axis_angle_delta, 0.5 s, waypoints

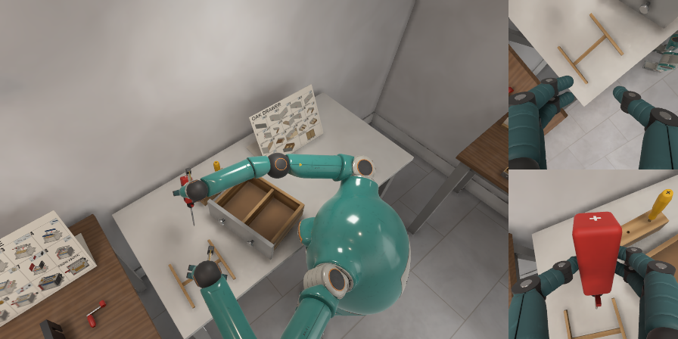R 662 50 303, 53 -35 -78, -69 -71 -15, 35, tips 0 -23 143, 12 29 147, -12 29 147. L 417 334 336, 27 -23 -93, -94 -28 -21, 50, tips 0 34 146, 12 -33 147, -12 -32 147. Base. Camera 114 602 1403, 25 -55 -80, -92 -39 -2

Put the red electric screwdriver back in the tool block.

right position: 3.4 -12.5 -2.8; rotation: -0.72 -0.57 0.39 32.4; gripper: 2.0; thumb: 0.0 4.0 -2.4; index: 0.0 -3.9 -1.8; middle: 0.0 -3.9 -1.8
left position: 0.0 0.0 0.0; gripper: 5.0; thumb: 0.0 0.1 0.0; index: 0.0 0.0 0.0; middle: 0.0 -0.1 0.0
base: 0.0 0.0 0.0
